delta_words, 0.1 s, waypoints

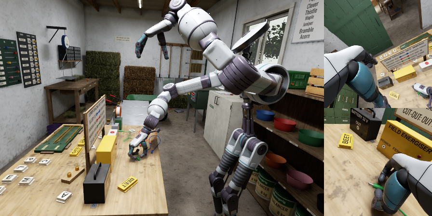R -116 635 1041, 10 98 -16, -86 0 -51, 11, tips 24 36 133, 26 81 135, 9 54 93. L -47 -12 949, 0 100 0, 97 0 23, 119, tips 21 14 152, 30 -130 154, 6 -130 154. Base. Camera 643, 2 26 96, 100 -6 0

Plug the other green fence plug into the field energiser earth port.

R right 1 down 8 tipaway 0 open 1t500499500i500500500m500499498 L away 1 tipaway 0
